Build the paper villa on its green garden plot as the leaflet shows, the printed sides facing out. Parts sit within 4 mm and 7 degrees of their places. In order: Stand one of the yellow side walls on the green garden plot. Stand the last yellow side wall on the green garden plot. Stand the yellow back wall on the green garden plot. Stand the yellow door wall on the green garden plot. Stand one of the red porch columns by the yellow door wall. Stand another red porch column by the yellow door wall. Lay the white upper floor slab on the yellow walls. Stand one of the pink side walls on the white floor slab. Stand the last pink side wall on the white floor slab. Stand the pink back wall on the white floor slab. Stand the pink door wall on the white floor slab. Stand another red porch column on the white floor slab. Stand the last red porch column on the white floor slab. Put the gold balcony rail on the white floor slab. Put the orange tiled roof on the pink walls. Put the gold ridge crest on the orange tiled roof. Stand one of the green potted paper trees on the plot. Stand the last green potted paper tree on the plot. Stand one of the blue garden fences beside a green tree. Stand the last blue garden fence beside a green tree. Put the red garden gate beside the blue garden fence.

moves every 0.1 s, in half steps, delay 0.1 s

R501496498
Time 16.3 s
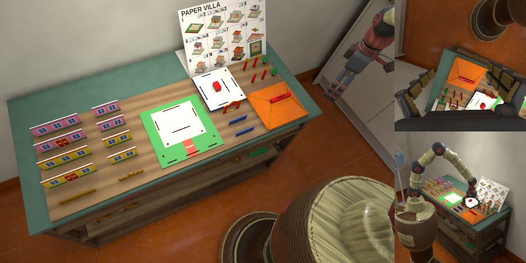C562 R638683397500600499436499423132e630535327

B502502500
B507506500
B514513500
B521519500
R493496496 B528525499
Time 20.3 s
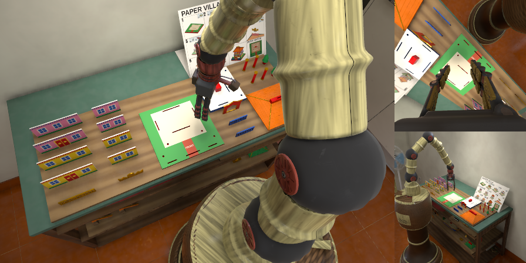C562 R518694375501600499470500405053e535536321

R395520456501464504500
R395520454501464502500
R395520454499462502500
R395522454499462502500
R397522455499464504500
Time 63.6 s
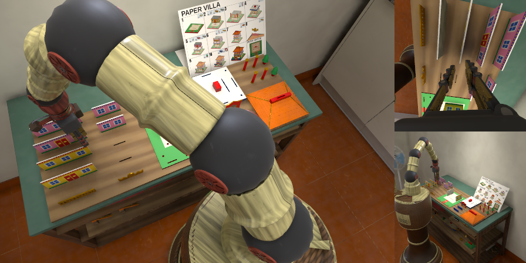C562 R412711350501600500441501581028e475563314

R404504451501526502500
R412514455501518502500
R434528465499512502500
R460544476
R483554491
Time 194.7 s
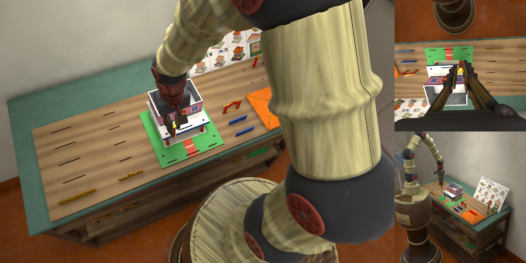C562 R493687354501600500409501458014e525530305

R468542547
R479534542
R490526524
R498520507
R501512498
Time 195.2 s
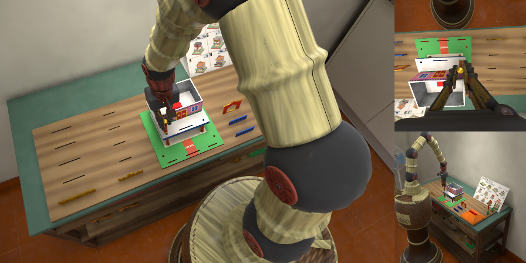C562 R487697363501600499409500458014e517538317

hold
R502498499
hold
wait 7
R504498501
R507498502
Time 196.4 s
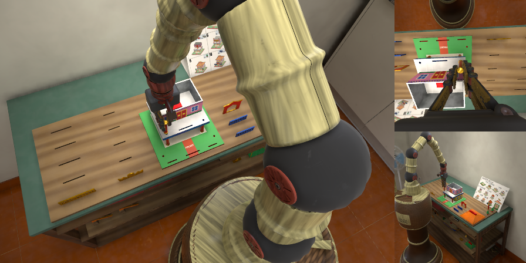C562 R487698363500600499409500458014e517539318

R504500501
R502502499
R501506498
R501506498
R501506498
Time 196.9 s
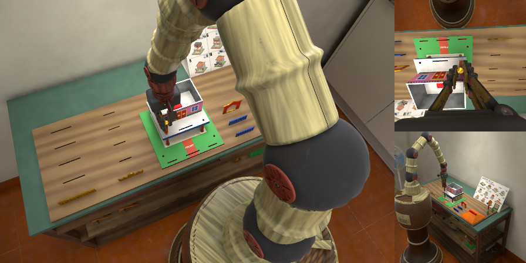C562 R487700363500600499409500458014e517540319

R499506498
R499506498
R500506500
hold
hold
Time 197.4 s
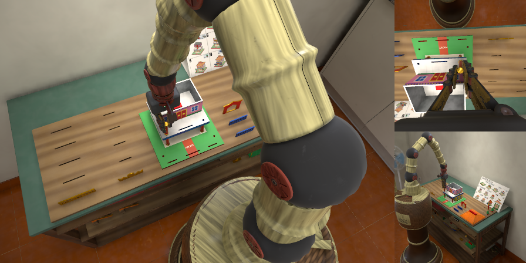C562 R487702363500600499409500458014e516541320

hold
hold
R501498498502500499518
hold
R501496498500500500500
hold
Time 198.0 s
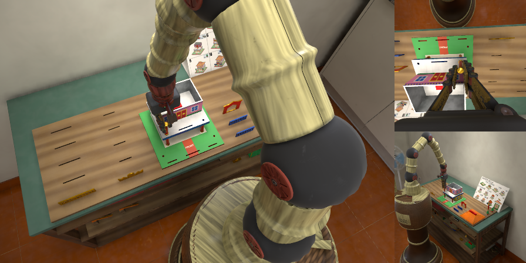C562 R487702363500600500409500458017e515541320

hold
hold
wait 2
R502484499500500500504
R502468499
R505446503
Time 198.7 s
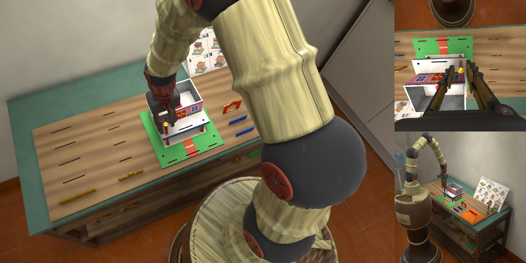C562 R487701363500600499409500458032e516541320

R512434507
R528438523
R544454543
R563478565
R576494580
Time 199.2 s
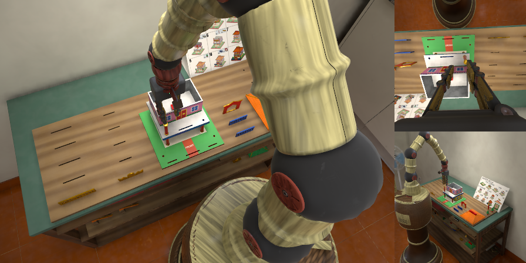C562 R492688368500600500409500458036e523534314

R583510584
R585516583
R585518583
R585516583
R585516583
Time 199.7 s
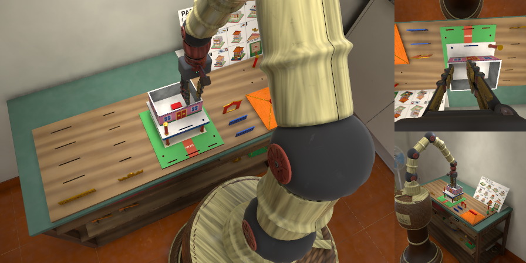C562 R509690387499600498409499458036e531539327

R585516583
R583516584
R583516584
R583518582
R583516584
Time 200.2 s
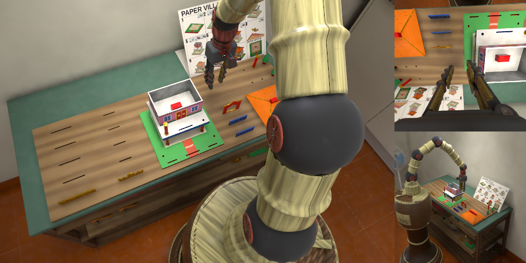C562 R532695411499600498409499458036e541548341

R583516584
R583516584
R583516582
R583516582
R583516582
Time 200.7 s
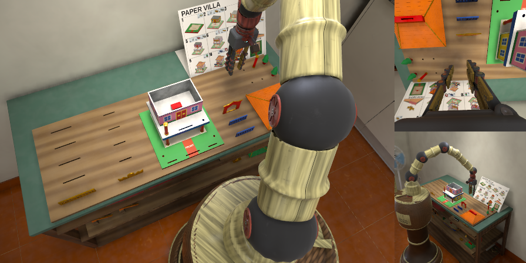C562 R553700432499600498409499458036e551560354

R583516582
R583516584
R581518584
R576528580
R566538576
